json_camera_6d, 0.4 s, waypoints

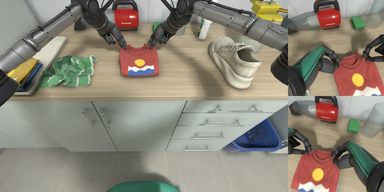R 32 -222 612, -51 67 54, 3 -61 79, 0, tips 16 42 123, 23 55 125, 7 56 124, -10 43 56, -22 42 51. L -89 -220 611, 49 63 60, 19 59 -78, 0, tips 16 -41 122, 23 -55 124, 6 -54 123, -10 -43 56, -22 -41 51. Base. Head 0 46. Camera 1293, 0 -60 -80
{"right": {"position": [0.032, -0.222, 0.612], "rotation": [-0.857, -0.424, -0.292, 0.031, -0.609, 0.793], "gripper": 0.000, "thumb": [0.016, 0.042, 0.123], "index": [0.023, 0.055, 0.125], "middle": [0.007, 0.056, 0.124], "ring": [-0.010, 0.043, 0.056], "little": [-0.022, 0.042, 0.051]}, "left": {"position": [-0.089, -0.220, 0.611], "rotation": [0.852, -0.496, -0.167, 0.192, 0.593, -0.782], "gripper": 0.000, "thumb": [0.016, -0.041, 0.122], "index": [0.023, -0.055, 0.124], "middle": [0.006, -0.054, 0.123], "ring": [-0.010, -0.043, 0.056], "little": [-0.022, -0.041, 0.051]}, "base": [0.000, 0.000, 0.000], "head": [0.001, 0.801]}

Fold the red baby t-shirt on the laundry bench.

{"right": {"position": [0.026, -0.220, 0.618], "rotation": [-0.861, -0.412, -0.297, 0.009, -0.597, 0.803], "gripper": 0.000, "thumb": [0.018, 0.056, 0.117], "index": [0.022, 0.048, 0.122], "middle": [0.006, 0.049, 0.121], "ring": [-0.010, 0.043, 0.056], "little": [-0.021, 0.042, 0.051]}, "left": {"position": [-0.087, -0.217, 0.618], "rotation": [0.853, -0.493, -0.174, 0.174, 0.582, -0.794], "gripper": 0.000, "thumb": [0.017, -0.054, 0.117], "index": [0.022, -0.048, 0.121], "middle": [0.006, -0.048, 0.121], "ring": [-0.010, -0.043, 0.056], "little": [-0.021, -0.040, 0.052]}, "base": [0.000, 0.000, 0.000], "head": [0.009, 0.800]}
